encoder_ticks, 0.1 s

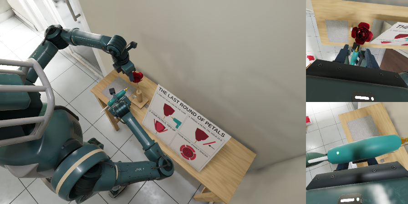R joints 46 34 -66 127 -130 69 -3, 370 12 157, 26 57 -78, 97 -18 19, 44. L joints 100 14 -83 87 -85 97 64, 468 2 320, 9 -2 -100, -16 -99 1, 50. Torso joints 446. Base. Camera 141 -444 1062, 35 31 -89, 65 -76 -1
2575,2439,1297,3488,564,2838,2013,44,3184,2209,1099,3039,1078,3150,2781,50,446,0,0,2048

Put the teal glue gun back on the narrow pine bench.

2576,2439,1298,3489,564,2838,2013,43,3188,2208,1102,3036,1082,3155,2779,50,446,0,0,2048
